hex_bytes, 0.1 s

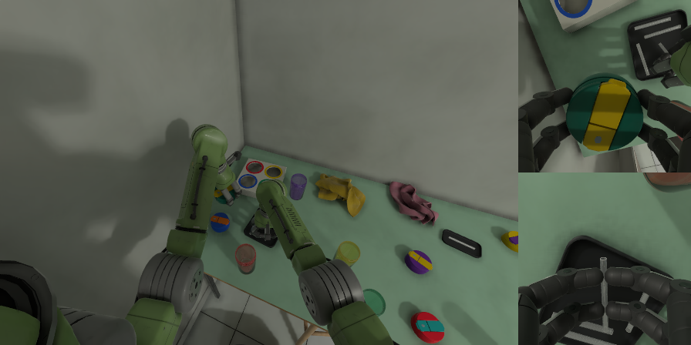R 24 783 416, -5 100 1, -100 -5 2, 0, tips 18 -8 129, 18 8 130, -18 8 130, -18 -8 130. L -116 591 466, 2 98 17, 72 10 -68, 62, tips 18 39 146, 18 -39 146, -18 -38 146, -18 38 147. Base. Camera 809, 0 73 68, 100 0 0

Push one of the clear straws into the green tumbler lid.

7ED7D47397457C4716FFF8008008008007F17F280080080080080D7F38808747B77C882F7F3A20800800800800800800800800800800800800800800800
